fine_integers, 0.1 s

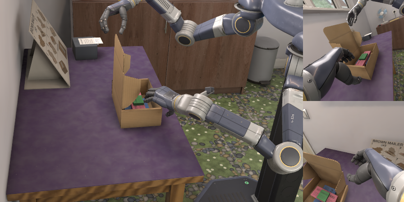R 618 -286 284, 14 62 -78, 99 -1 17, 41, tips 15 18 124, 22 75 125, 4 75 125, -13 75 121, -28 77 109. L 491 26 113, 9 -56 -83, -53 67 -51, 67, tips 15 -6 124, 21 -88 125, 4 -88 125, -13 -88 121, -28 -90 109. Base. Camera 860 1230 876, -23 -83 -51, -97 23 7
61763,-28573,28387,-18412,-19380,-8135,4117,1528,1844,12397,2153,7472,12501,376,7450,12486,-1264,7487,12142,-2778,7663,10888,49066,2580,11280,8532,-27966,8931,6692,1508,-580,12423,2060,-8776,12535,411,-8769,12529,-1270,-8832,12147,-2775,-9032,10884,0,0,0

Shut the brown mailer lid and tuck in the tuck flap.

61756,-28570,28391,-18414,-19385,-8134,4108,1518,1876,12393,2156,7466,12504,405,7516,12482,-1263,7520,12134,-2748,7708,10881,49162,3096,10949,6196,-28874,9454,6731,1520,-613,12421,2058,-8735,12534,414,-8768,12532,-1293,-8809,12146,-2771,-9048,10915,-2,-1,2
